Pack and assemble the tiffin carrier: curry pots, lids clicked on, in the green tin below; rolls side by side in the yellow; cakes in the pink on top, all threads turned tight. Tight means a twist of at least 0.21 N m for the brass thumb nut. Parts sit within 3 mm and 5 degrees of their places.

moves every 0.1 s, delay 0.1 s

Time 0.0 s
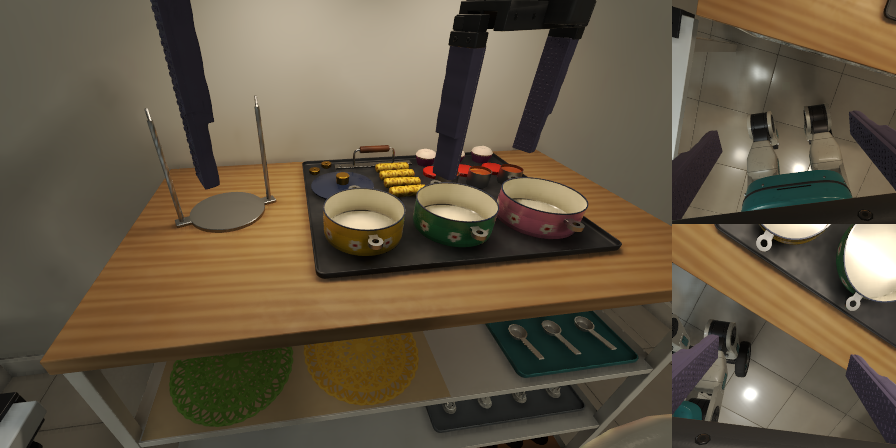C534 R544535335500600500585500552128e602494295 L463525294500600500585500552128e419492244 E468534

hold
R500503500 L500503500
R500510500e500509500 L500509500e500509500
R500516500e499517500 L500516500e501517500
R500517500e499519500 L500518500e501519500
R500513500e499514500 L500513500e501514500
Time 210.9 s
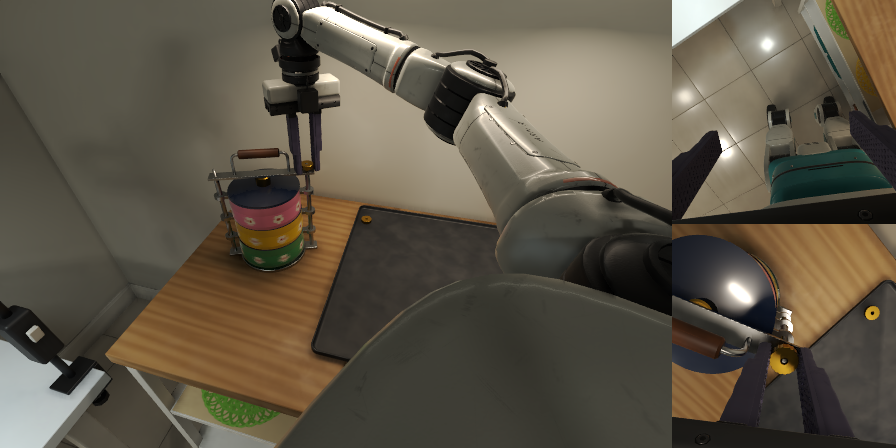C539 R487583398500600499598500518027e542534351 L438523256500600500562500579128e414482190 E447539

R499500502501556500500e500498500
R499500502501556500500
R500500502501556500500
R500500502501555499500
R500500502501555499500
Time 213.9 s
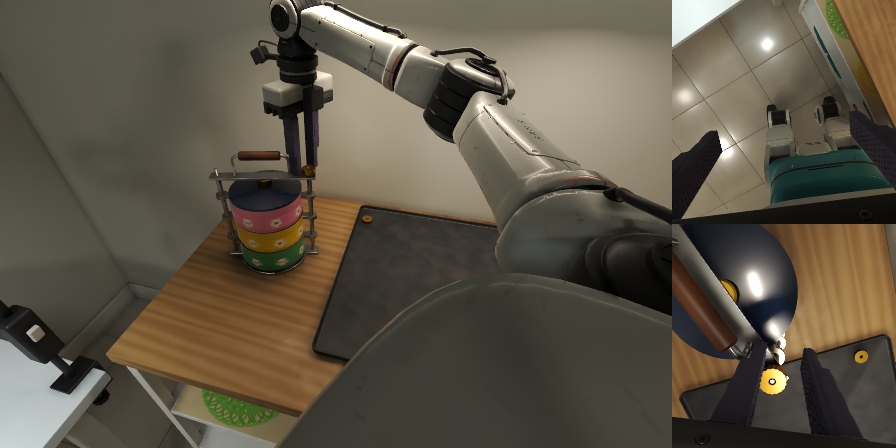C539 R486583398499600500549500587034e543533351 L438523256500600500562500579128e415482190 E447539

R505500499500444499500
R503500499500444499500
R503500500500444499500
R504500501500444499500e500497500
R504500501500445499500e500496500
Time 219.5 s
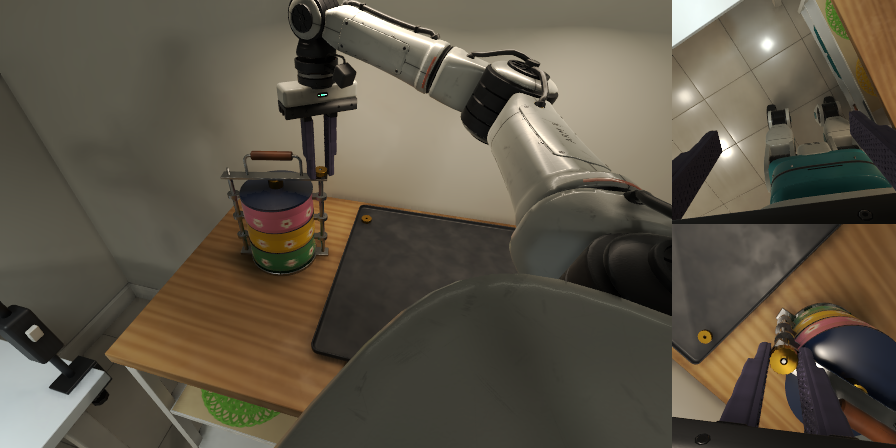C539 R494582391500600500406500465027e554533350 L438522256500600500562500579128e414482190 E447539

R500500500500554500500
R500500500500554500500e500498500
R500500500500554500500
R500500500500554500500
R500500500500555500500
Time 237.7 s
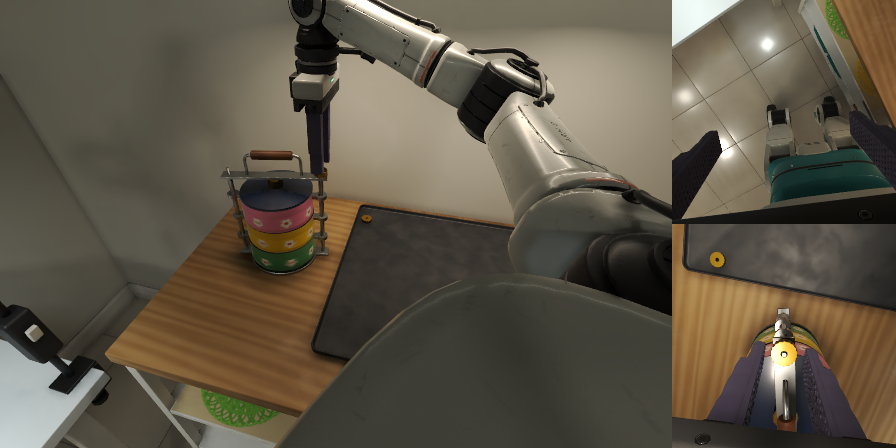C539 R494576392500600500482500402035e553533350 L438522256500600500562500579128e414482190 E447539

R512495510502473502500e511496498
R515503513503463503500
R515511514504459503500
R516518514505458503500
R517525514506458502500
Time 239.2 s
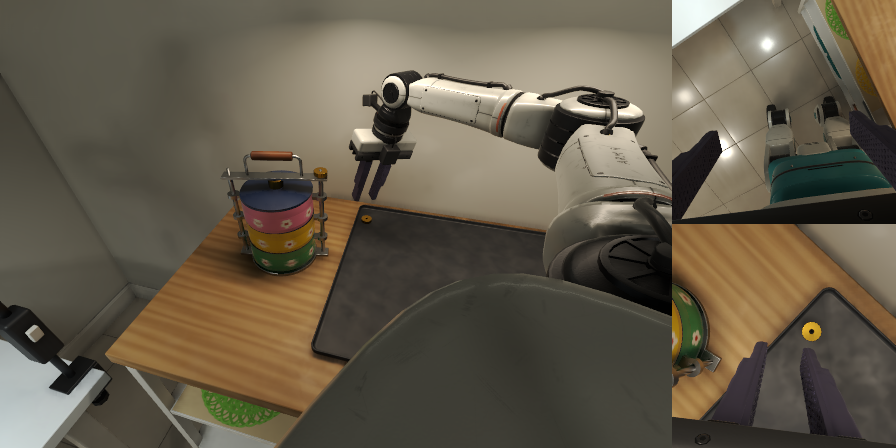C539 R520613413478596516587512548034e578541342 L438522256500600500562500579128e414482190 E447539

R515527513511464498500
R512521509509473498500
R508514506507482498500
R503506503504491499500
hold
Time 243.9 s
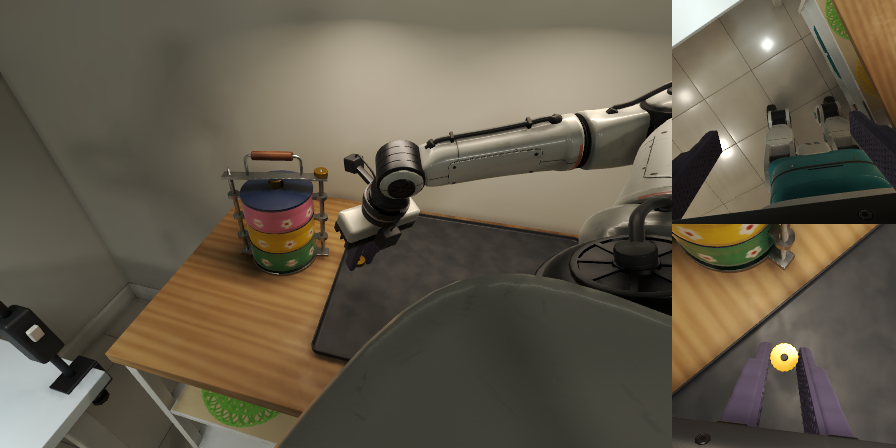C539 R512616364485595529589500545027e594533330 L438522256500600500562500579128e414482190 E447539

B500500545
R498499500 L499500499 B500500554
B500500554
B500500544
R501500500 B500500526
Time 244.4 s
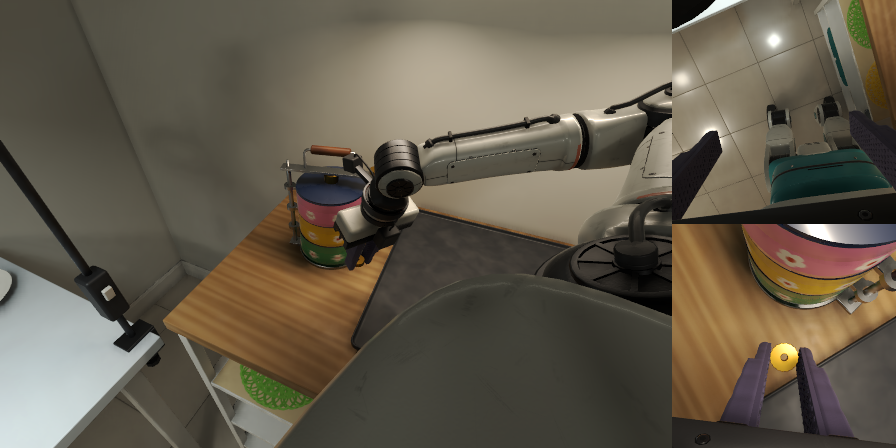C539 R512616364486595529589500545027e593534331 L438522256500600500562500579128e414482190 E447539

hold
R502500500 L501500501
hold
hold
hold
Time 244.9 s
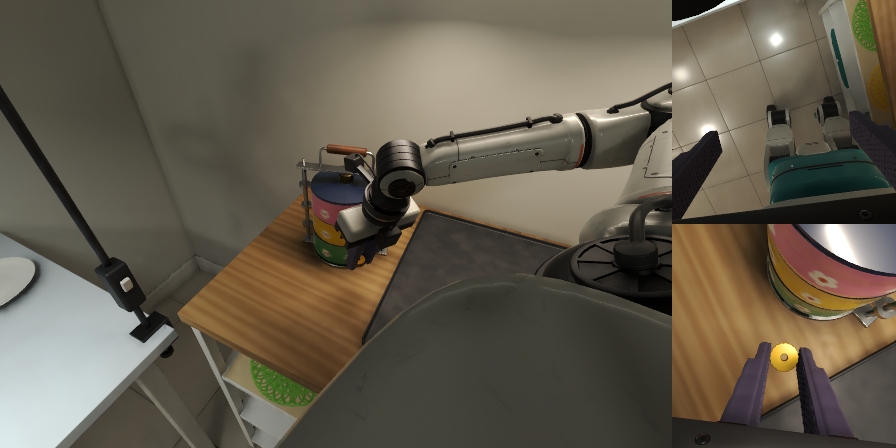C539 R512616364485595529589500545027e594533330 L438522256500600500562500579128e414482190 E447539

hold
hold
R498492502500501500500
R496481505500503500500
R494468509500504500500
R492459511500506500500
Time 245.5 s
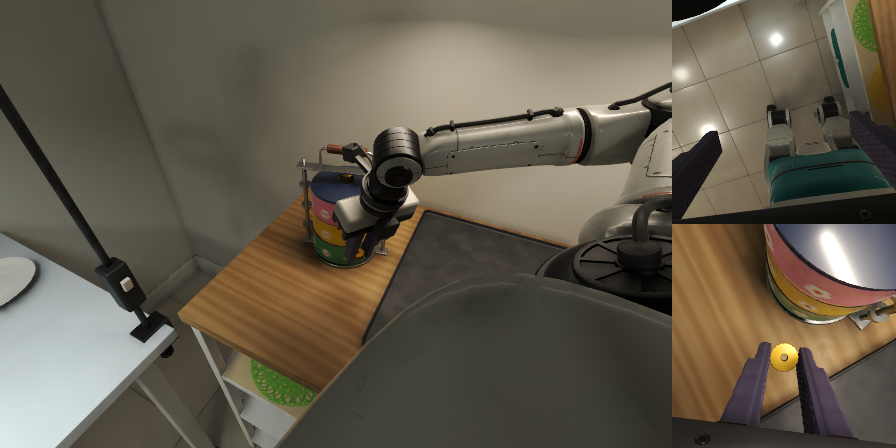C539 R511608366486595530591500542027e593534331 L438522256500600500562500579128e414482190 E447539

R490454513500507500500
R489453515500508500500
R486456520500510500500
R482462525500513500500
R479473529501515499500
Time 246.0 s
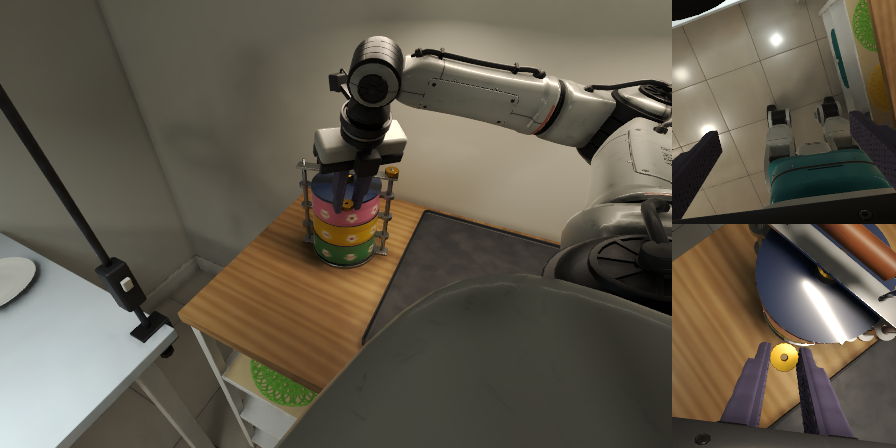C539 R504584376491595531597501525027e581538340 L438522256500600500562500579128e414482190 E447539

R478480530501516499500
R480475527501514500500e460502517
R482467525501513500500e461494514
R482463525501513500500
R480466526501514500500e456485508
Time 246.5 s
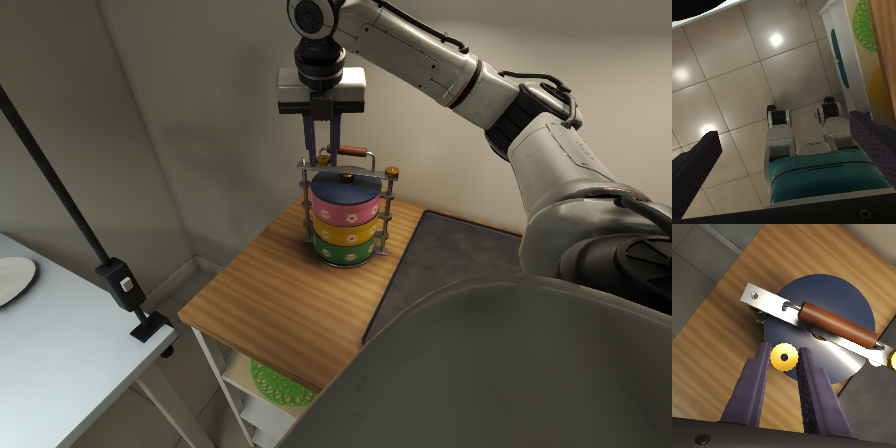C539 R493569391501595531600500498027e557538349 L438522256500600500562500579128e414482190 E447539

R480477528501515500500e460478505
R481490528502514500500e466482502
R485507522502511500500
R491519514502507500500
R496524508
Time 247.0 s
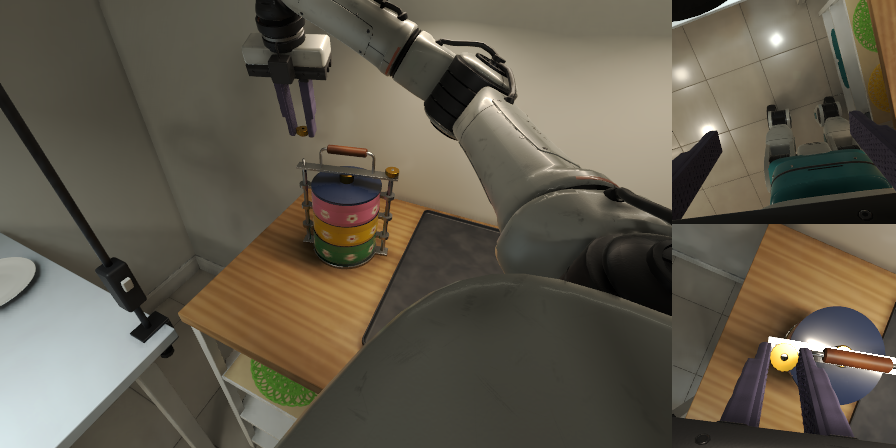C539 R485566402508595531597499476027e541533351 L438523256500600500562500579128e414482190 E447539

R499522503
R500513500
hold
R500500500
hold
hold
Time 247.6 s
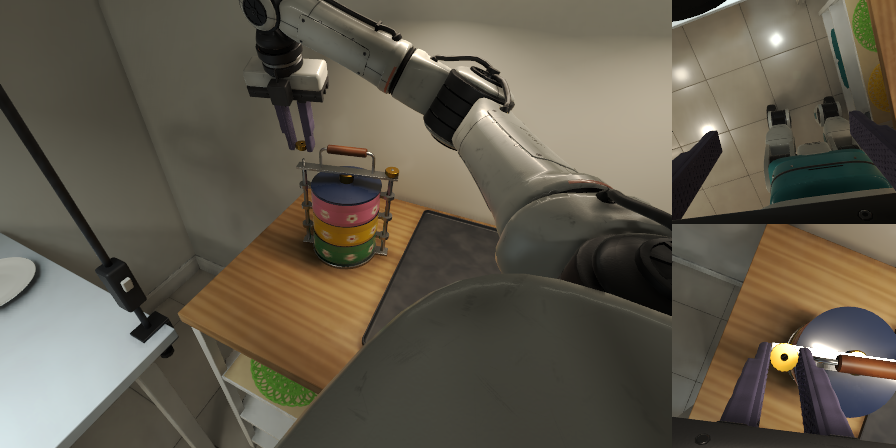C539 R484572403508595532597500476027e542535351 L438523256500600500562500579128e414482190 E447539

hold
R500506500
R500512500
R500513500
R500510500
R500507500
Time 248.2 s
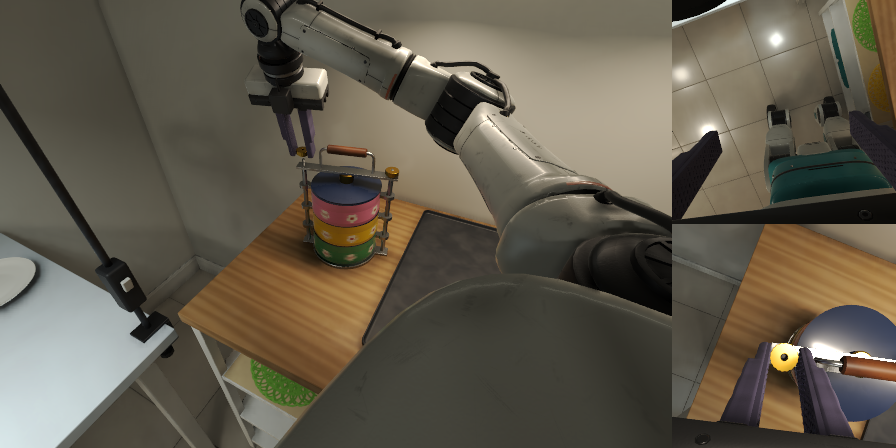C539 R484577403508594532597500476027e544537351 L438523256500600500562500579128e414482190 E447539

R500507500
R500507500
R500507500
R500505500
hold
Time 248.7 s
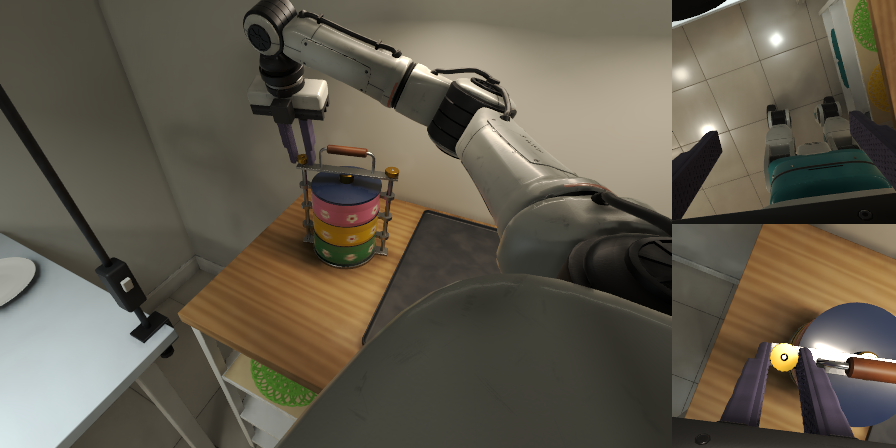C539 R484581403508595532597500476027e544539351 L438523256500600500562500579128e414482190 E447539

hold
R500501500500500500510
R500501500500500500508
hold
hold
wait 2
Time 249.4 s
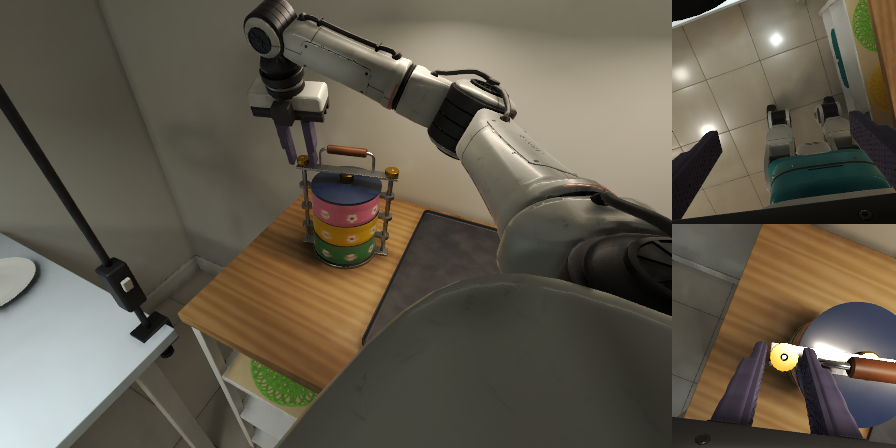C539 R484581403508594532597500476035e544539351 L438523256500600500562500579128e414482190 E447539

R500500500499500500500
R500500500497500501500
R500501500495500502500
R500501500490500503500
R500502500487500503500
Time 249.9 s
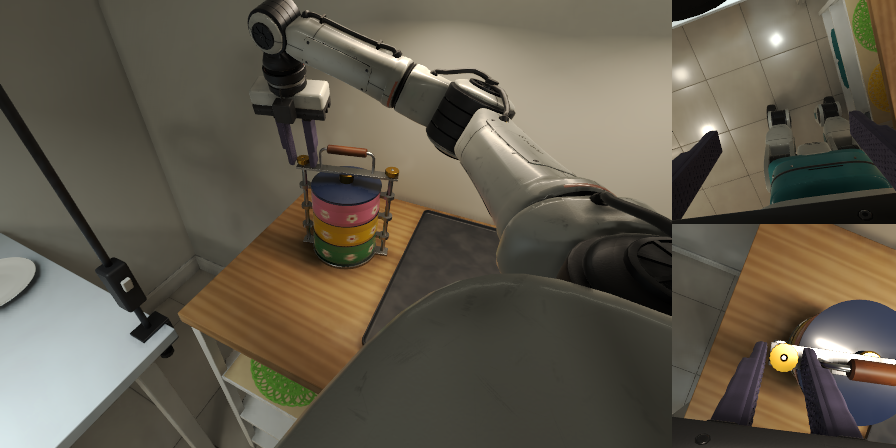C539 R485581403506597523597500476035e543538351 L438523256500600500562500579128e414482190 E447539

R499502500486500503500
R499501500486500503500
R500500500489500503500
R500501500493497502500
R500500500496480501500
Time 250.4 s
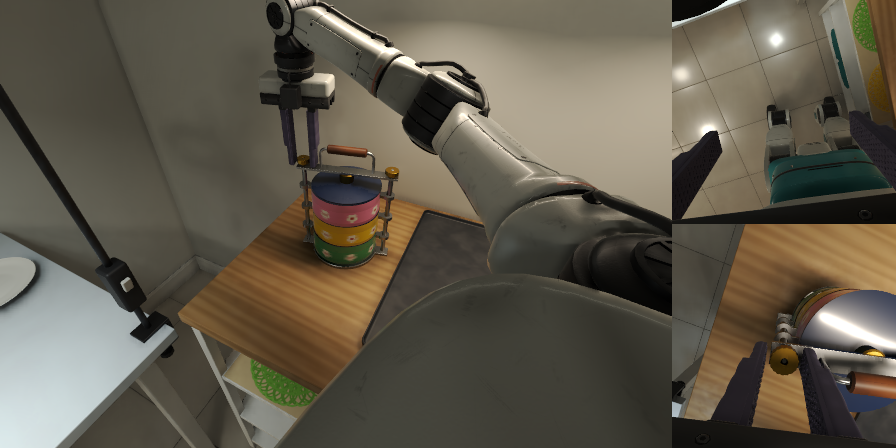C539 R484582403500600501597500477035e535536351 L438523256500600500562500579128e414482190 E447539

R500500500499461500500e499495500
R500500500500453500500
R501500500500451500500
R500500500500451500500
R500500500501451500500
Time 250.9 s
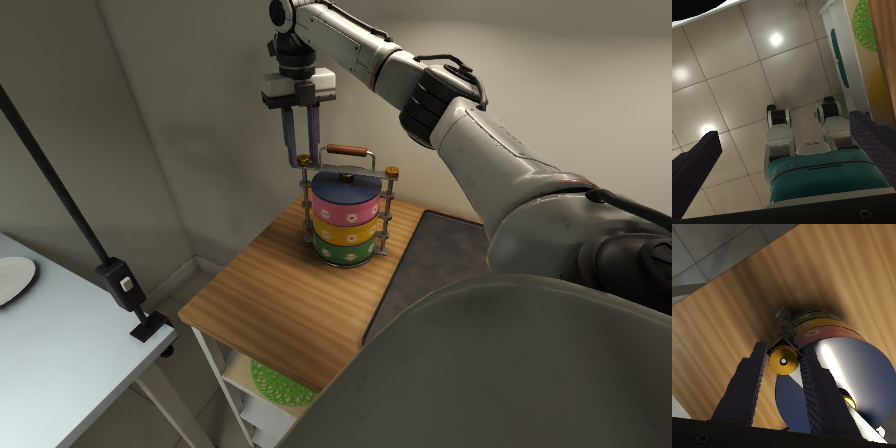C539 R485582403500600500582500557035e534535351 L438522256500600500562500579128e414482190 E447539

R500500500501451500500
R500500501500451500500
R500500501500451500500e500497500
R500500500500451500500
R500500500500452500500
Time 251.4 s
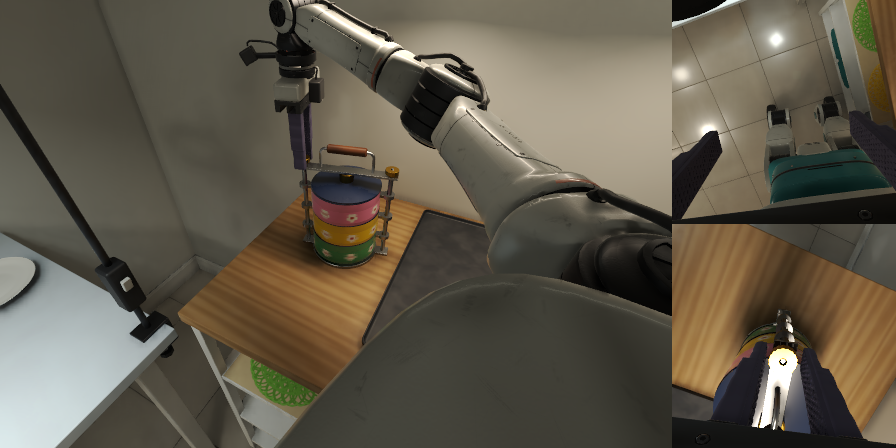C539 R484582403500600500504500600035e535534351 L438522256500600500562500579128e414482190 E447539

R500500500500452500500
R500500500500451500500
R500500500500451500500e501495500
R500500500500451500500
R500500500500454500500
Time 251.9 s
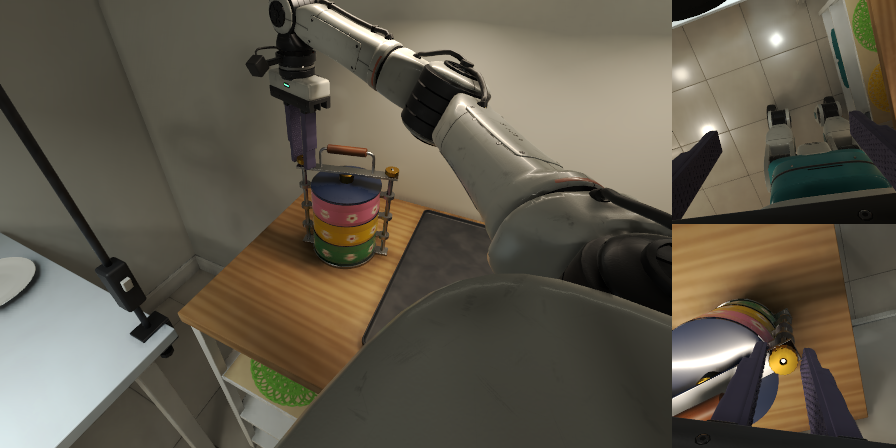C539 R484582403500600500423500564035e535533351 L438522256500600500562500579128e414482190 E447539

R500501500500472500500
R500500500500490500500
hold
hold
R500500500500501500466
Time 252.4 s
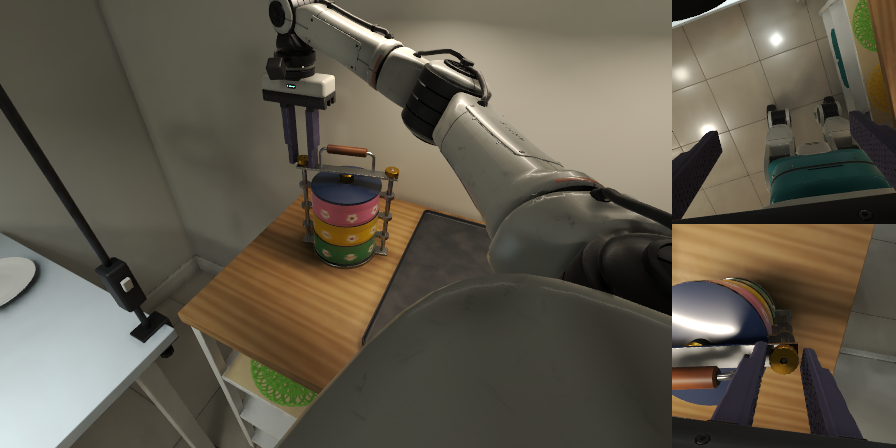C539 R484582403500600500409500542035e535533351 L438522256500600500562500579128e414482190 E447539

hold
hold
hold
hold
hold
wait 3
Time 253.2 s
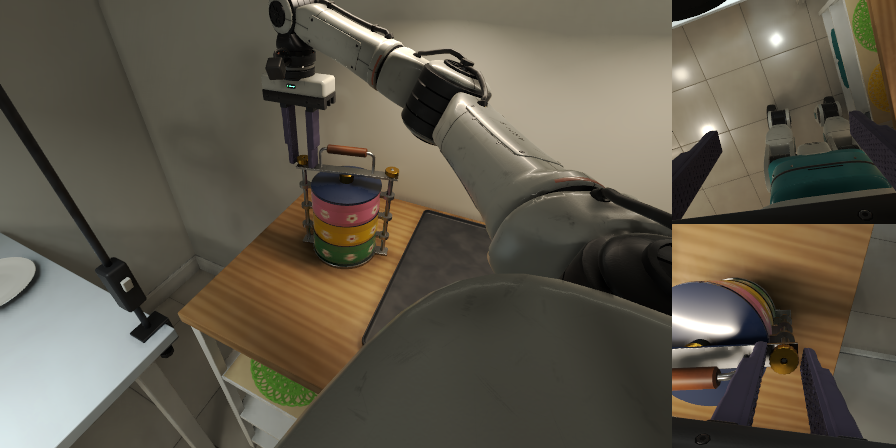C539 R485582403500600500410500543027e535533351 L438522256500600500562500579128e414482190 E447539

hold
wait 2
R500500500501521500500
R500500500501543500500
R500500500500552500500
R500500500500552500500
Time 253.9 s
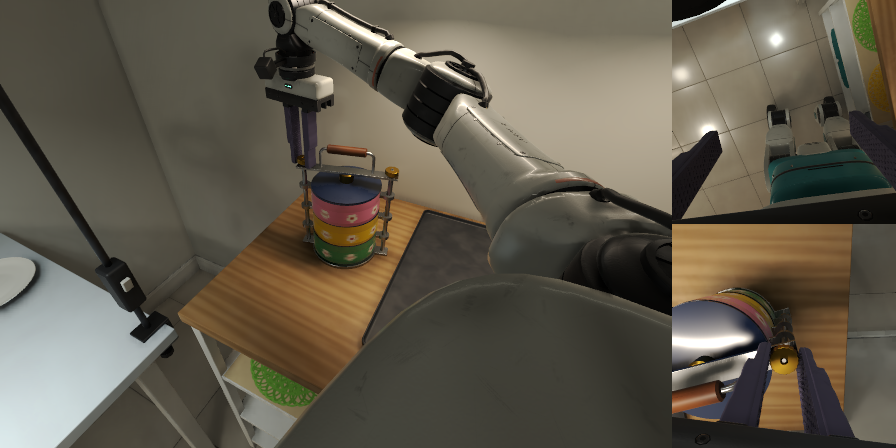C539 R485582403500600500434500575027e535534351 L438522256500600500562500579128e414482190 E447539

R500500500500552500500e500498500
R499500500500552500500
R500500501500552500500
R500500501500552500500
R500500501501552500500
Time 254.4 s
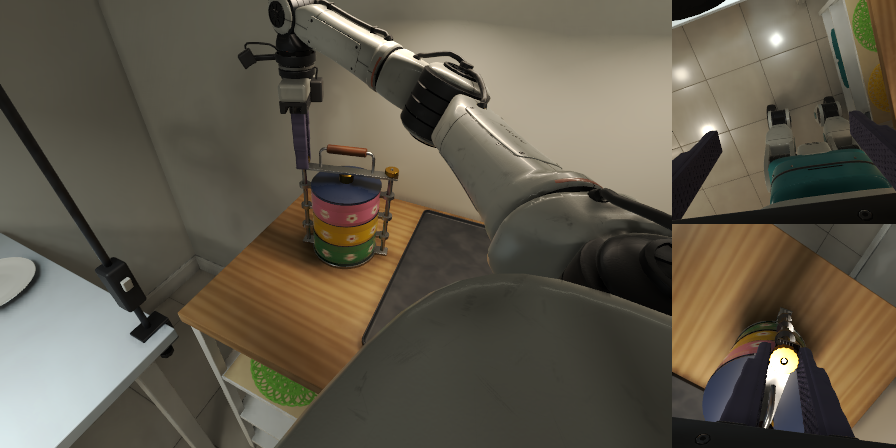C539 R485582403500600500526500597027e535534351 L438522256500600500562500579128e414482190 E447539

R499500501501552500500
R500500501500552500500
R500500501500552500500e499500500
R500500501501552500500
R500500501501552500500
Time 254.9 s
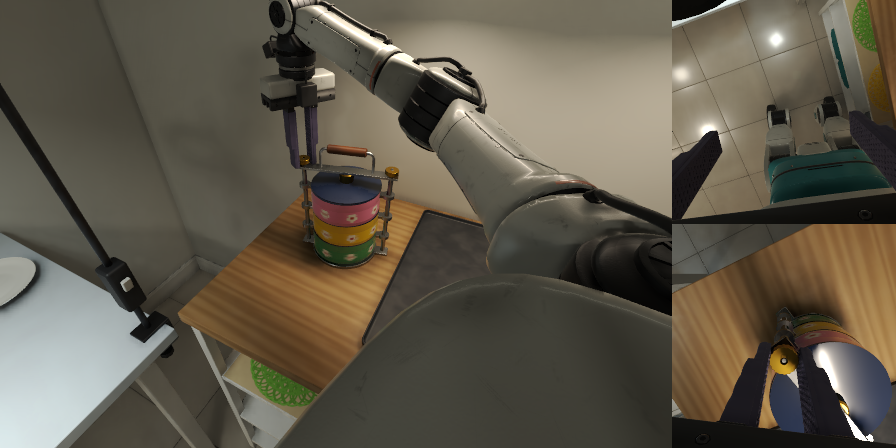C539 R485582403500600500595500532027e535535351 L438522256500600500562500579128e414482190 E447539

R500500501500553500500
R500500501500553500500e499499500
R500500501500552500500
R500500501500552500500
R500500501500552499500
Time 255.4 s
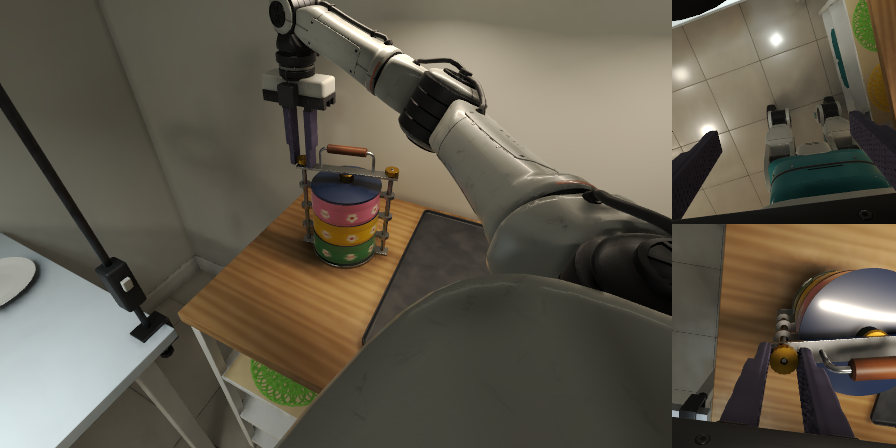C539 R484582403500600500579500439027e534536351 L438522256500600500562500579128e414482190 E447539

R501499501500552499500
R501499501501552500500e501498501
R501499501501552500500
R501499501500552500500
R501499501500549500500
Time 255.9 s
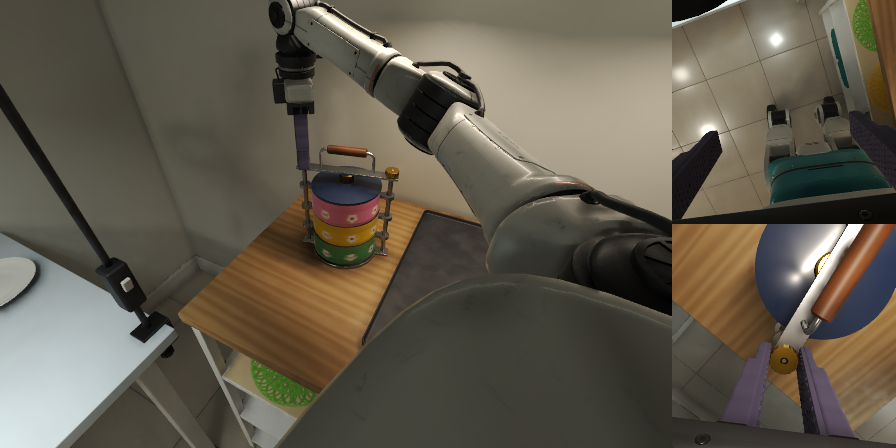C539 R484582403500600500494500400027e534537351 L438523256500600500562500579128e414482190 E447539

R501499501501531500500
R501499500500511500510
R501499500500502500507
hold
hold
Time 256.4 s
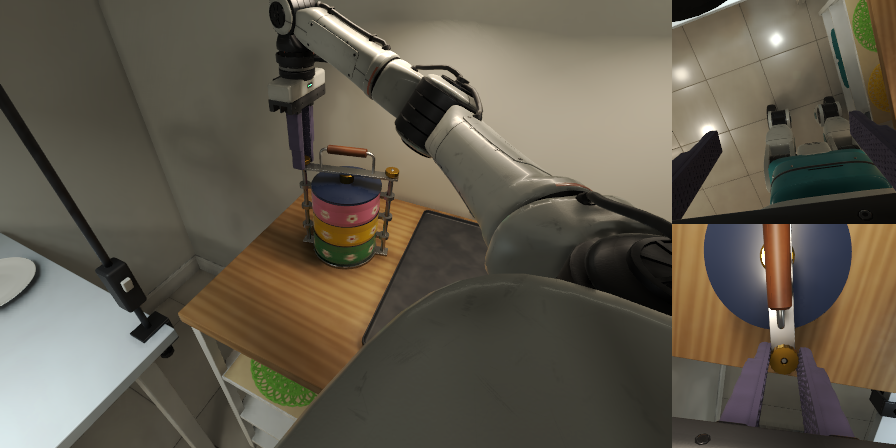C539 R485582403500600500457500410035e534538351 L438523256500600500562500579128e414482190 E447539

R500500500500496500500
R499501500500476500500
R499500500500456500500
R500500500500446500500
R500500500500445500500e502495500 Le501500500
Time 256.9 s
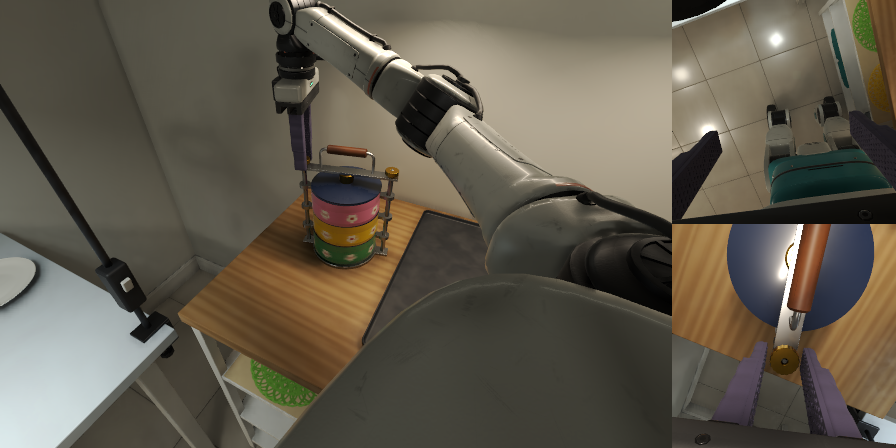C539 R484582403500600500501500400034e534537351 L438523256500600500562500579128e414482190 E447539

R500500500500445500500
R500500500500444500500
R500500500500444500500
R500500500500445500500
R500500500500445500500
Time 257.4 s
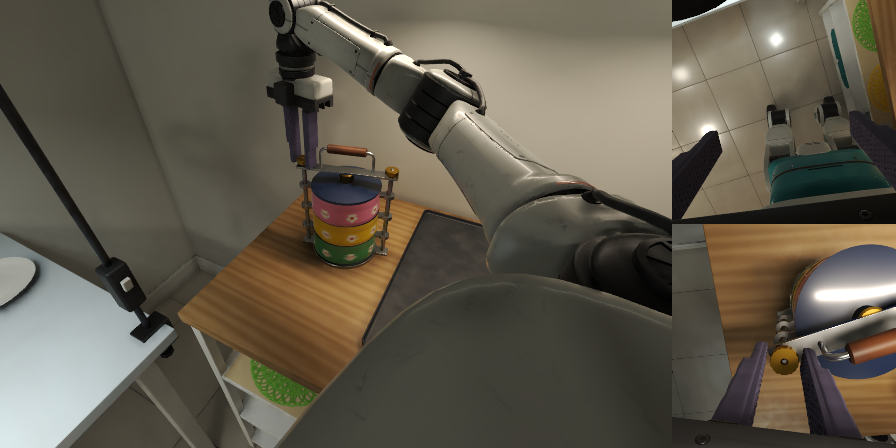C539 R484582403500600500587500451034e534536351 L438522256500600500562500579128e414482190 E447539

R500500500500444499500
R500500500500444499500e499495500
R500500500500445500500
R501500500500445500500
R500500500500445500500
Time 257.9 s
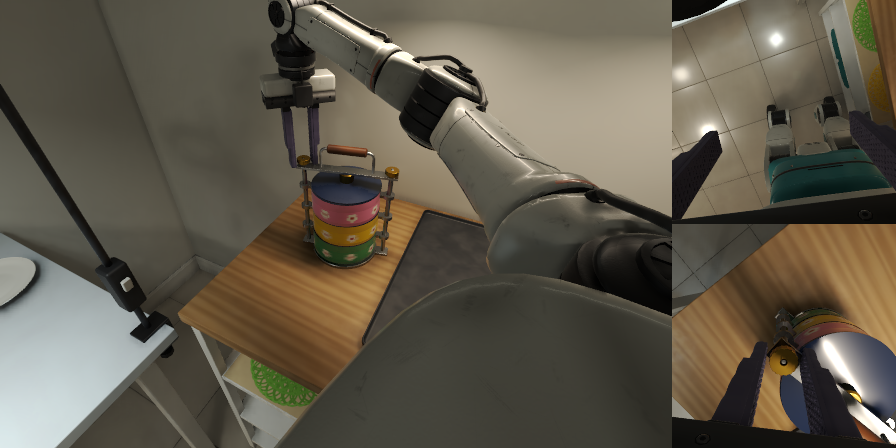C539 R485582403500600500586500550034e535535351 L438522256500600500562500579128e414482190 E447539

R499500500500445500500
R499500500500444500500
R500500500500444500500e501497500
R500500500500445500500
R501500500500445500500
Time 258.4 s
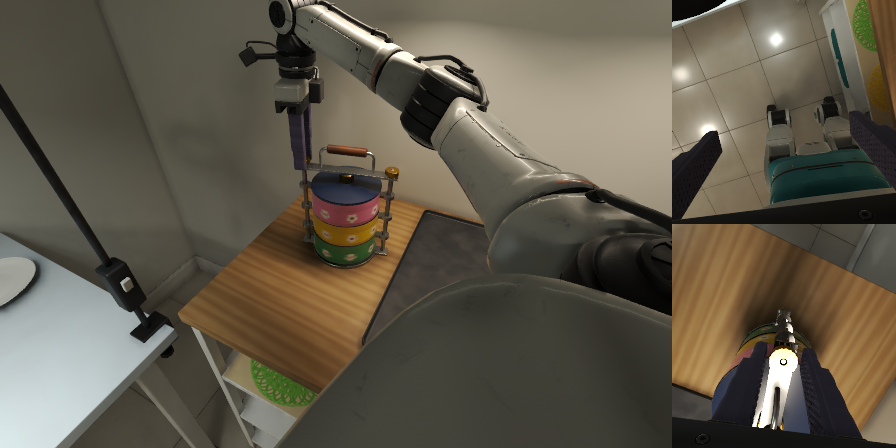C539 R484582403500600500500500600034e535534351 L438522256500600500562500579128e414482190 E447539

R500500500500445500500
R500500500500445500500
R500500500500444500500e501495500
R500500500500444500500
R500500500500445500500
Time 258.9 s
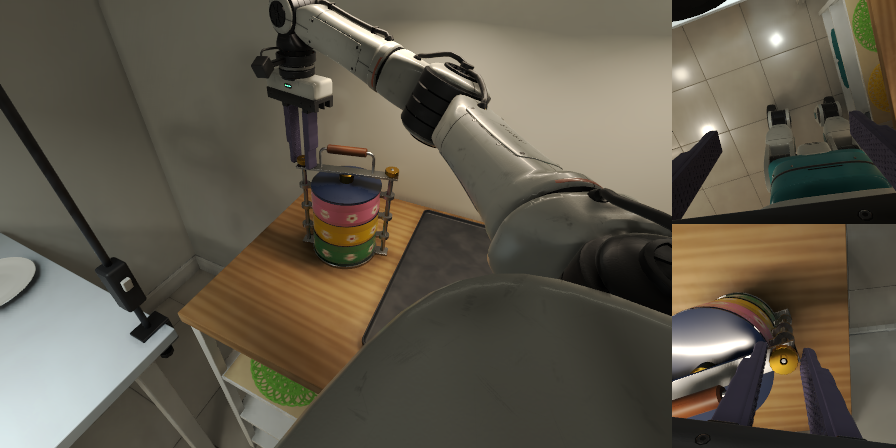C539 R484582403500600500413500550034e535533351 L438523256500600500562500579128e414482190 E447539

R500500500500445500500
R500500500500448500500
R500500500500467500500
hold
hold
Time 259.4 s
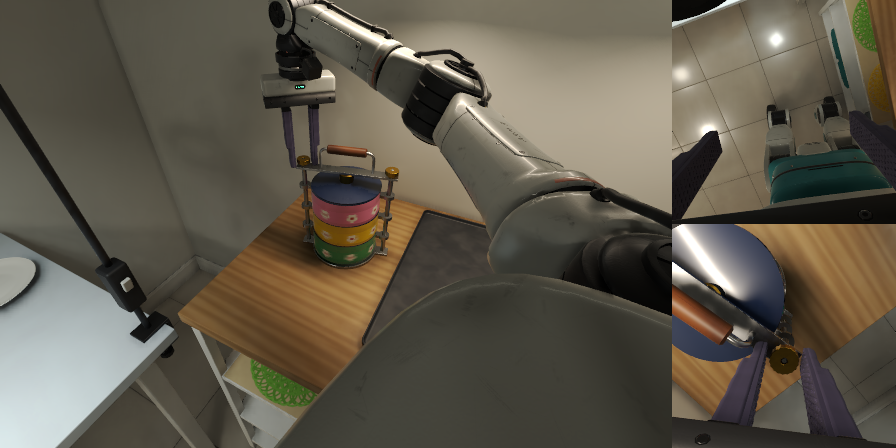C539 R484582403500600500404500472034e535533351 L438523256500600500562500579128e414482190 E447539

hold
R500500500500500500466
hold
hold
hold
hold
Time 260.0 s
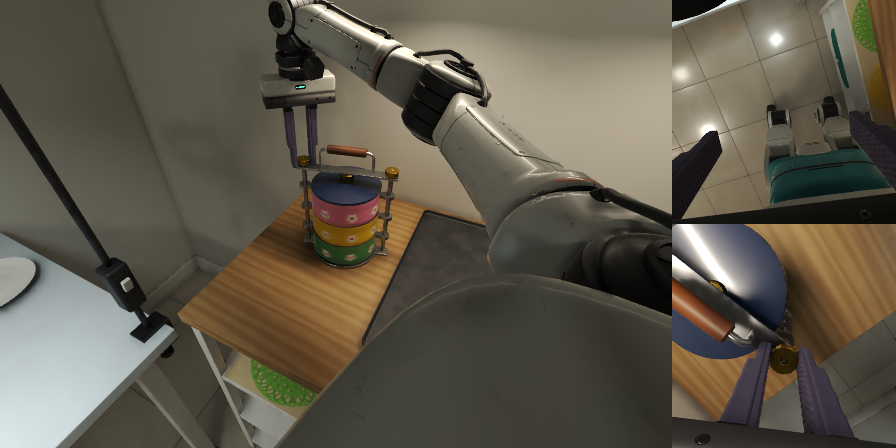C539 R484582403500600500404500472027e535533351 L438523256500600500562500579128e414482190 E447539

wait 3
R500500500500523500500
R500500500500547500500
R500500500501555500500e502500500
R500500500501555500500
R500500500500555500500
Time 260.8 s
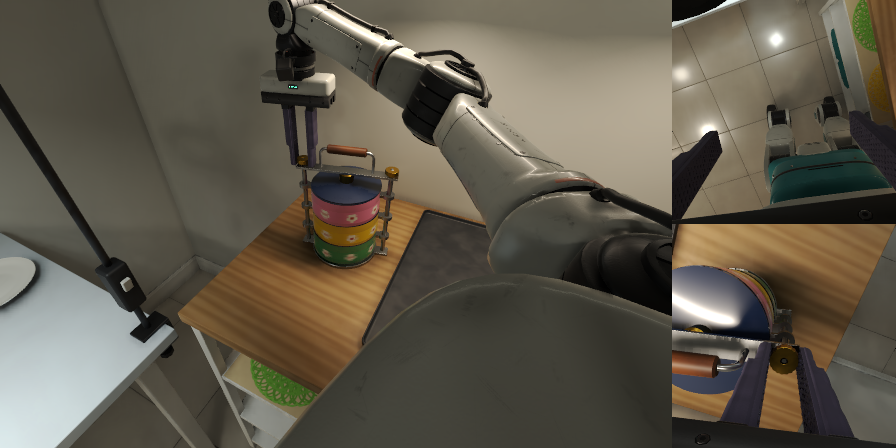C539 R484582403500600500411500545027e535533351 L438522256500600500562500579128e414482190 E447539

R500500500500556500500
R500500500500556500500e500498500
R500500500500555500500
R500500500500555500500
R500500501500556500500
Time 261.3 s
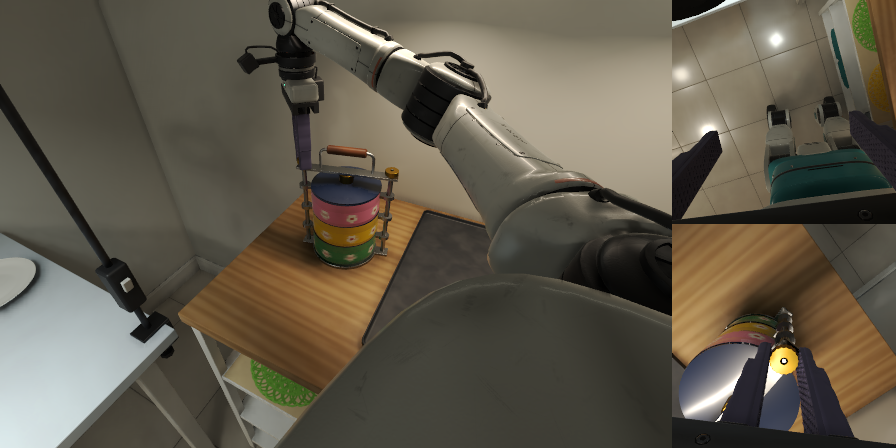C539 R485582403500600500494500600026e535534351 L438523256500600500562500579128e414482190 E447539

R500500501501556500500
R500500501501556500500
R500500501500555500500
R500500501500555500500e499498500
R500500501501556500500
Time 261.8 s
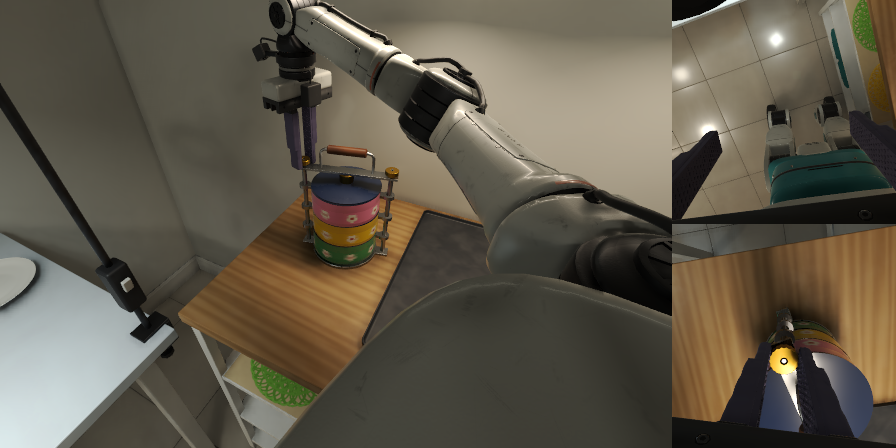C539 R484582403500600500583500555026e534535351 L438523256500600500561500579128e414482190 E447539

R500499501501556500500
R500499501500555500500
R500499501500555500500
R500499501501556500500
R500499501501556500500e501500500
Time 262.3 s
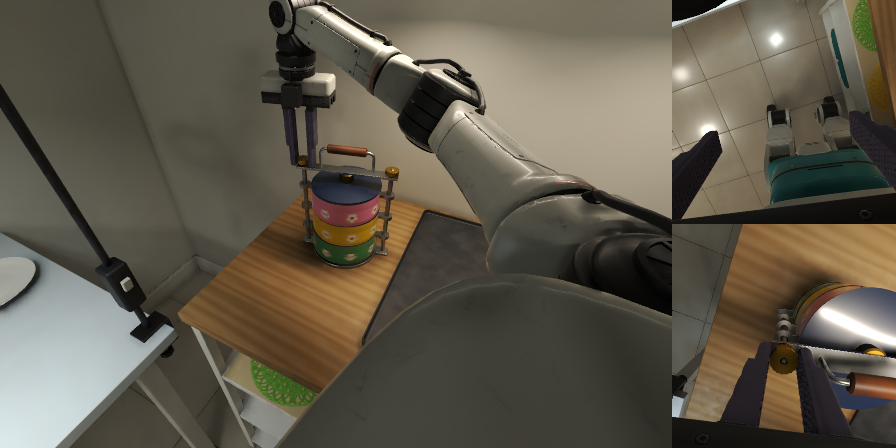C539 R484582403500600500590500455026e534536351 L438522256500600500562500579128e414482190 E447539

R500499501500556500500
R500499501500556500500
R500499501501555500500
R500499501501555500500e500500500
R500499501500556500500
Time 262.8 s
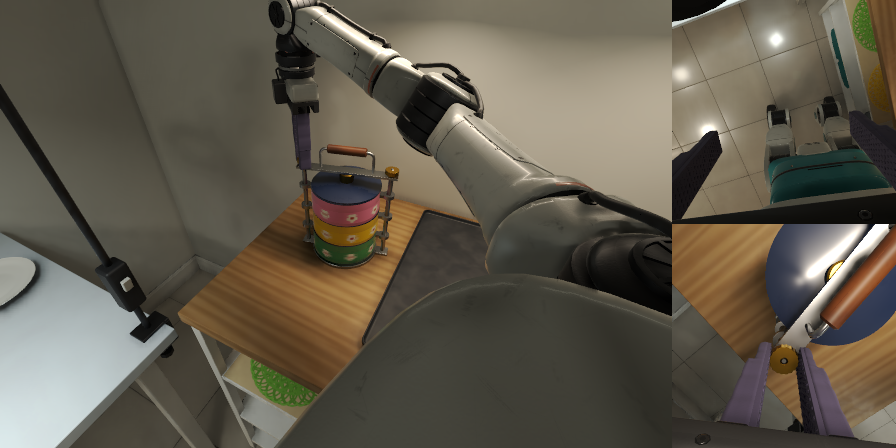C539 R484582403500600500506500400026e534537351 L438522256500600500562500579128e414482190 E447539

R500499501500552500500
R500499501501532500500
R500499501501511500510
R500499500500502500508
hold
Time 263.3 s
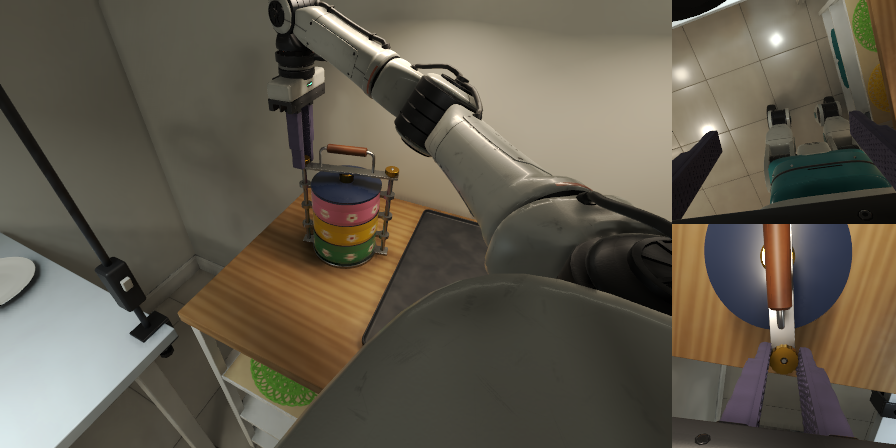C539 R484582403500600500457500410026e533537351 L438522256500600500562500579128e414482190 E447539

hold
hold
R501500500
R500501500500496500500
R500501500500476500500
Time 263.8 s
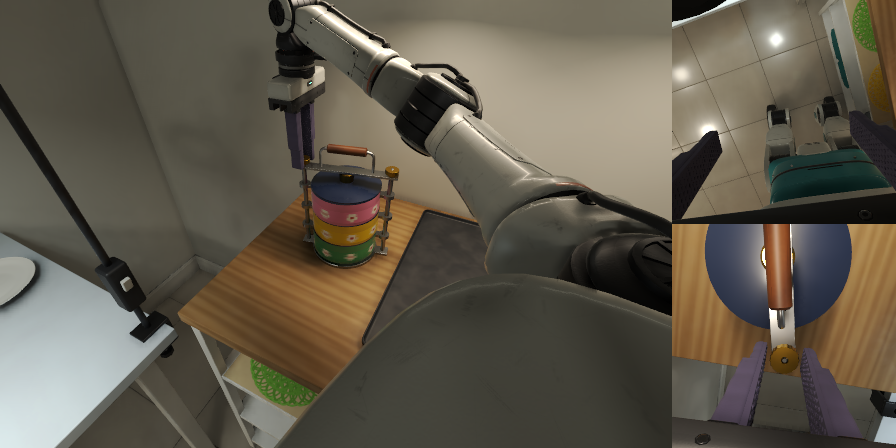C539 R484582403500600500459500409034e533537351 L438522256500600500562500579128e414482190 E447539

R500500500500456500500e502496500
R500500500500447500500
R500500500500445500500
R501501500500444500500
R500500500500444500500
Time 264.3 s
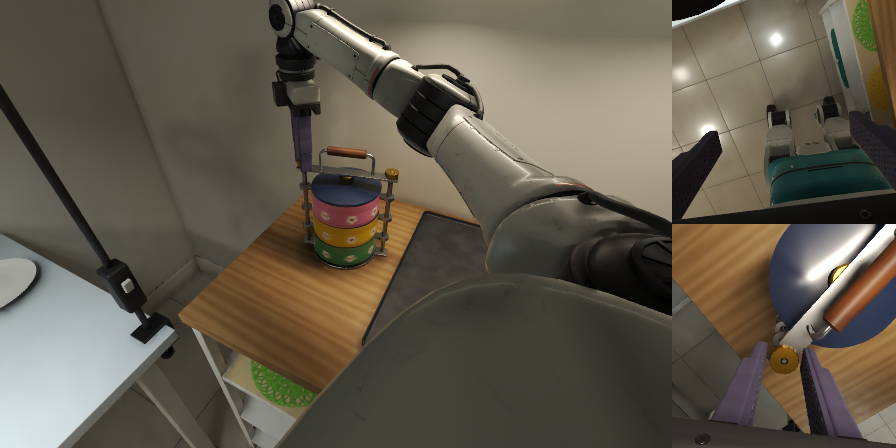C539 R485583403500600500551500414034e534537351 L438523256500600500562500579128e414482190 E447539

R500500500500445500500
R499499500500445500500
R500499500500444500500e500495500
R500500500500444500500
R501500500500445500500
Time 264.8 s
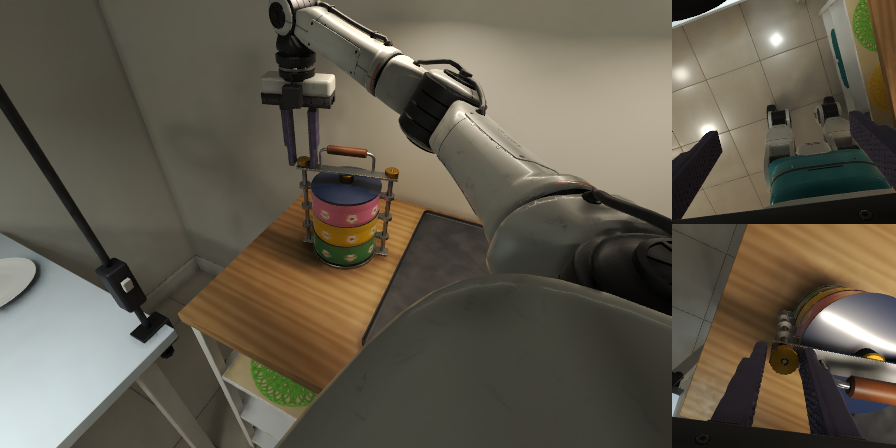C539 R485582403500600500600500501034e535535351 L438522256500600500562500579128e414482190 E447539

R500500500500445500500
R500500500500445499500
R500500500500445499500e499495500
R500500500500444500500
R500500500500444500500
